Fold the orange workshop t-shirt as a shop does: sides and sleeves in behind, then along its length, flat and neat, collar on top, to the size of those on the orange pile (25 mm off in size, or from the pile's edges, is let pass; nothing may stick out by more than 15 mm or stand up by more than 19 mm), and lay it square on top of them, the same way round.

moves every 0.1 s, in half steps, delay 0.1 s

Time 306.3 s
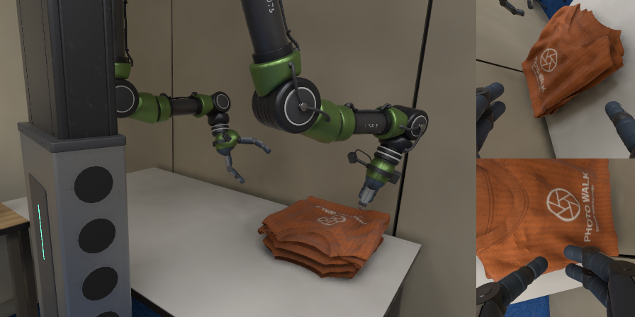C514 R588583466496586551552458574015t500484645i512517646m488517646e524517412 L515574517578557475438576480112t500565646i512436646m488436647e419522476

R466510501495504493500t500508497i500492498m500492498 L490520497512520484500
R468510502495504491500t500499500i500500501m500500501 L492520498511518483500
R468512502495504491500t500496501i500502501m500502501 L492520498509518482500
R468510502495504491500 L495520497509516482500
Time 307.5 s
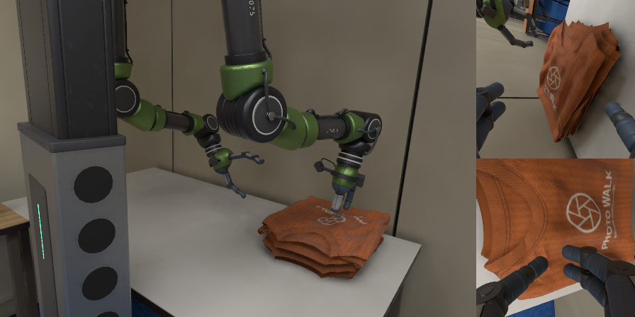C514 R573590467511590542553459574015t500483646i512515647m488516647e508521406 L513586516583536457464593507112t500565646i512436646m488436647e419522476

R469514500495504493500 L498526495500512482500
R469516500495504493500 L500526496500512482500
R468516502495504493500 L499526493498512481500
R470516503495504493500 L501526494498510481500
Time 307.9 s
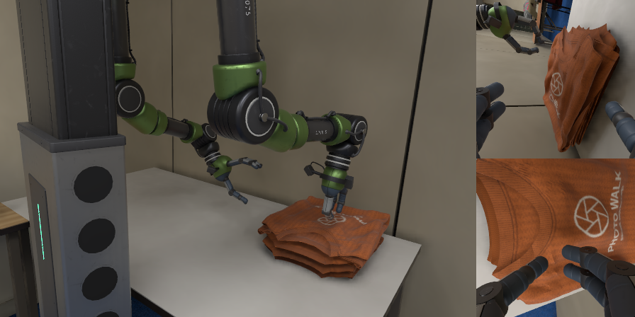C514 R568592468516591539553459574015t500483646i512515647m488516647e504521404 L513590515583527451474596509112t500565646i512436646m488436647e421522479

R470516503495504493500 L501526494495510482500
R470514501496504494500 L501526494495510484500
R472514502496504494500 L503526495495510484500
R475514501496504496500 L503522495495508487500
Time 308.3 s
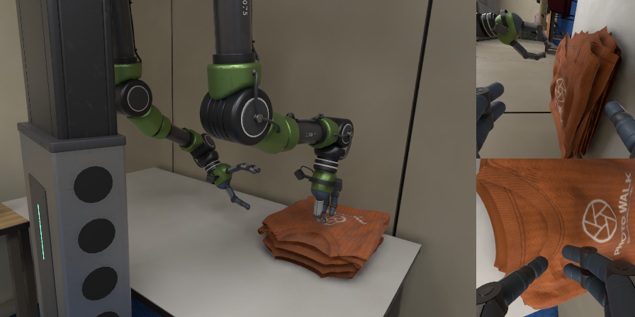C514 R563595468521591536553459574015t500483646i512515647m488516647e501522402 L513594514582517446485599507112t500565646i512436646m488436647e425522484

R479512501496502496500 L503518495496506489500
R484508501497502496500 L503514495497504492500
R487506500 L503510495
L502506496497502496500
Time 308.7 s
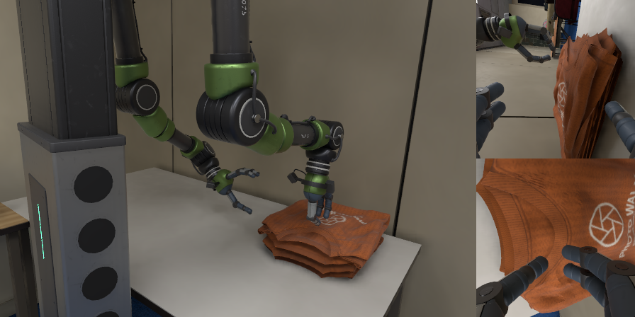C514 R560597468523591533553460574015t500483646i512515647m488516647e499522401 L514597513581510442492600505112t500565646i512436646m488436647e429521489

L499502497
hold
hold
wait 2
R498498499498500499500
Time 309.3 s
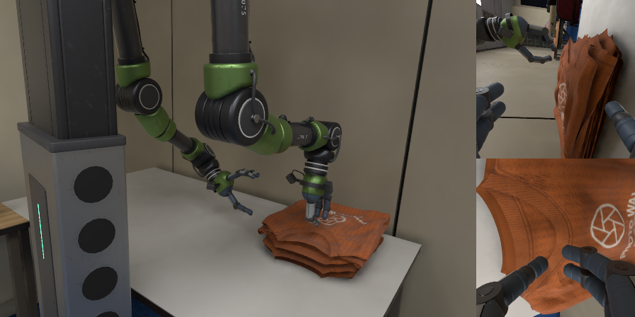C514 R560598468524591533553459574015t500483646i512515647m488516647e499522400 L514598513581508442493600504112t500565646i512436646m488436647e430521491

L501500498
hold
hold
L499498497
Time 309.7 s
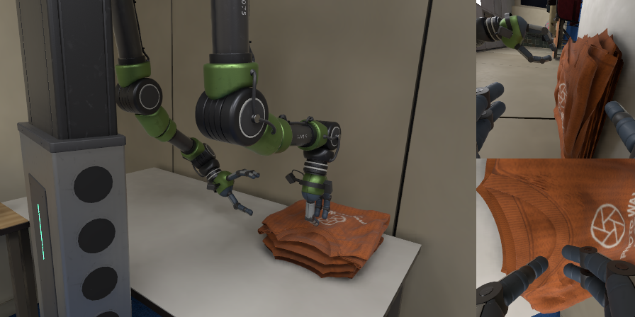C514 R560598469524592532553460575015t500483646i512515647m488516647e499522401 L514598513581508442493600504112t500565646i512436646m488436647e431521491

hold
hold
hold
R501502498502500501500 L501500498
R501506498504498504500 L504500496
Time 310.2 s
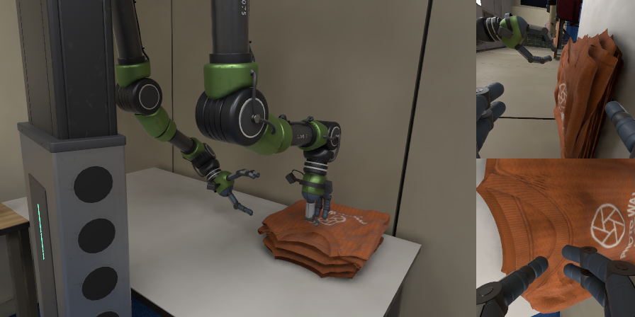C514 R560598469524592532553460575015t500483646i512515647m488516647e499522401 L514598513581508442493600505112t500565646i512436646m488436647e430521491

R500514500506496510500 L508500493
R499520502509492513500 L512502488
R502526501512490517500 L516502486
R504530502515490519500 L520502483
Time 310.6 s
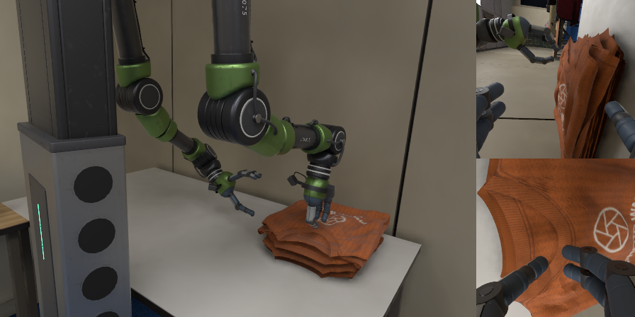C514 R560600469518591536553460575015t500483646i512515647m488516647e500522401 L516598512581508442493600505112t500565646i512436646m488436647e431521491

R504534502516488521500 L521502484
R501536503516488521500 L521504484
R503536504516488521500 L522504482
R503534504515488523500 L520504481
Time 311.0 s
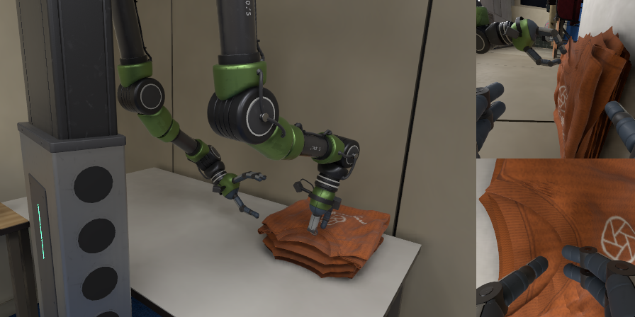C514 R560606470504589545553460575015t500483646i512515647m488516647e504521404 L520599509581508442493600505112t500565646i512436646m488436647e432520491

R503532504514490521500 L520502483
R501528503513490518500 L518502487
R500522500509492513500 L514502489
R500514500506494510500
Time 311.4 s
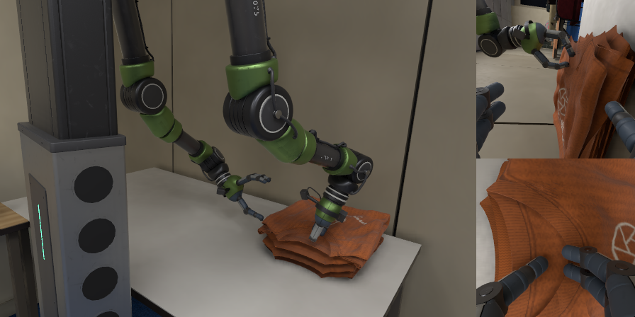C514 R560612471491585552553460574015t500483646i512515647m488516647e511520408 L523600506581508442493600504112t500565646i512436646m488436647e434520491

L503500495
hold
hold
hold
L501498498
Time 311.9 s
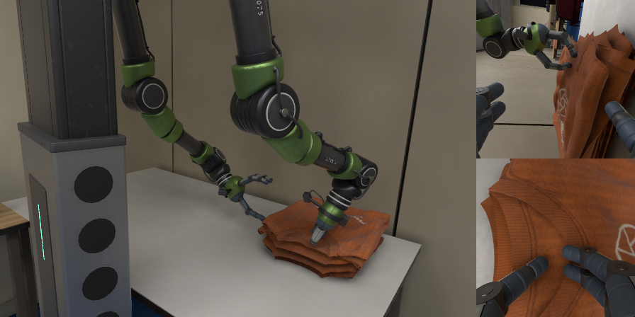C514 R560613471487583554553460575015t500483646i512515647m488516647e514519410 L524600506581508442493600505112t500565646i512436646m488436647e434520492

Rt500499500 L502498496
L507500495
R498500499 L510500489
L513500487
L516500486
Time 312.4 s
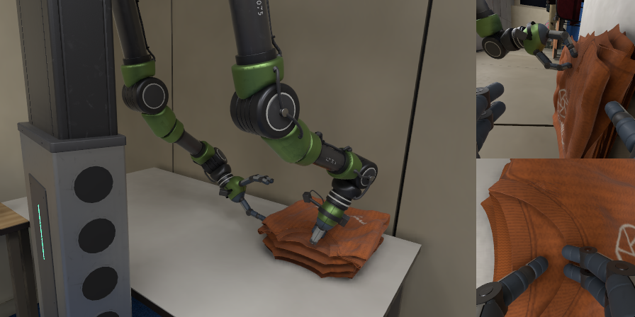C514 R560613471487583554553460575015t500483645i512515647m488516647e514519410 L525600505581508442493600504112t500565646i512436646m488436647e435520492

L517500484
R500500500 L517500484
L517502484
L519500485
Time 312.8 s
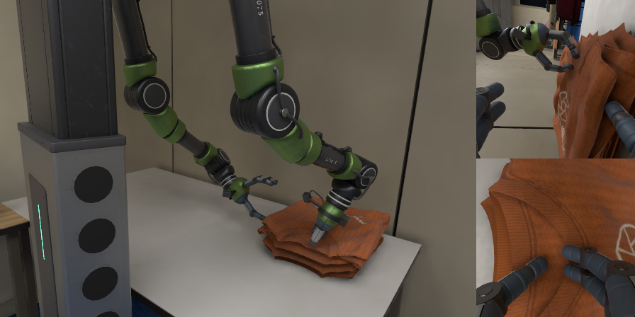C514 R560613471487583554553460575015t500483645i512515647m488516647e514519410 L528600502581508442493600504112t500565646i512436646m488436647e436520492

R498500499 L520500483
L519498485
L516500486
L513500487
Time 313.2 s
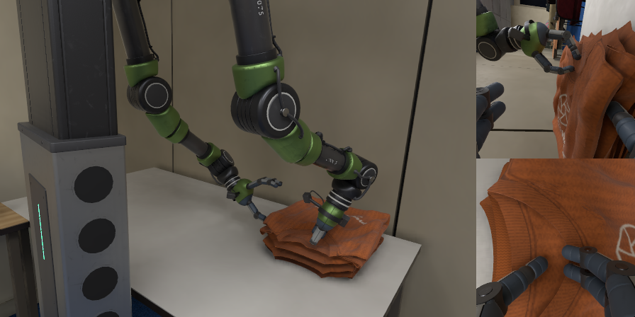C514 R560613471487583554553460575015t500483645i512515647m488516647e514519410 L532600500581508442493600505112t500565646i512436646m488436647e438520492

L510500489
L506500492
L504498496
hold
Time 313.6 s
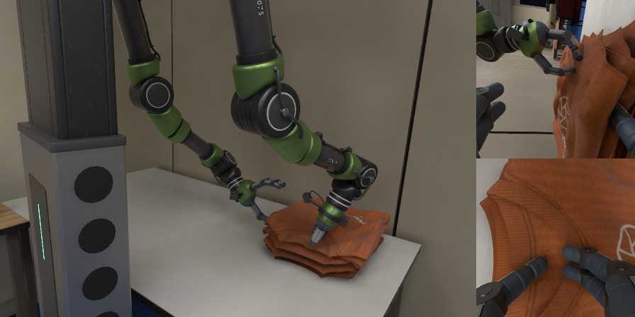C514 R560613471487583554553460575015t500483645i512515647m488516647e514519410 L534601498581509442493600505112t500565645i512436646m488436647e439519492

hold
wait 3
Rt500501500 L499498497
L502498496
L505496494
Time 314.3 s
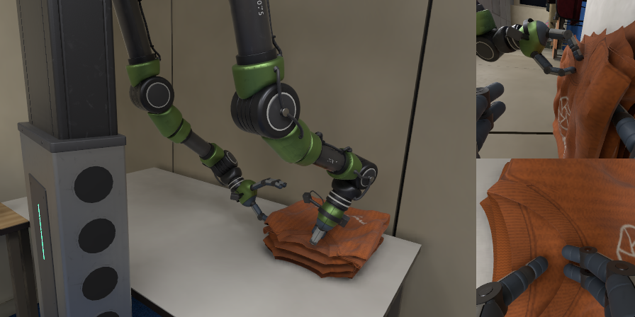C514 R560613471487583554553460575015t500483645i512515647m488516647e514519410 L534601498581509442493600505112t500565645i512436646m488436647e439519492

L509494491
Rt500499500 L512492488
L513494487
L514496485
